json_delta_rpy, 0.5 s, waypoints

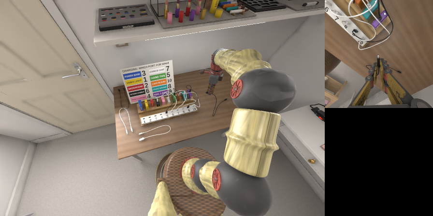R 560 -162 188, -7 -16 -98, 91 -41 0, 7. Base. Camera 44 191 821, 51 0 -86, 1 -100 0

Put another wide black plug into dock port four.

{"arm": {"position": {"x": -33.6, "y": 27.8, "z": -33.6}, "rotation": {"roll": -17.4, "pitch": 7.5, "yaw": 23.4}, "grip": 0.00}, "base": {"forward": 0.0, "left": -0.1, "turn_left": 0.0}}
